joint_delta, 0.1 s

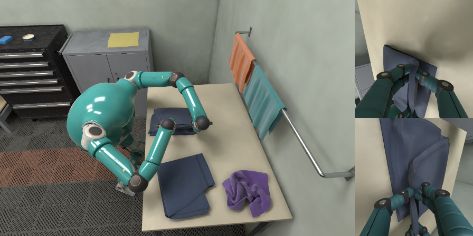R joints 102 50 -50 117 98 -71 -23, 413 62 859, -12 61 -78, -29 73 62, 0, tips 0 -7 145, 12 6 147, -12 6 146. L joints 144 29 -116 62 -59 109 -16, 539 111 857, -28 54 -79, 30 -74 -61, 0, tips 0 8 145, 12 -7 147, -12 -8 146. Torso joints 302. Base. Camera 684 -680 1802, -21 64 -74, 95 30 0

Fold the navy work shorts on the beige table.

R460517513503506525465500t500521488i500481490m500484492 L483456485444497521484500t500477487i500520490m500517492
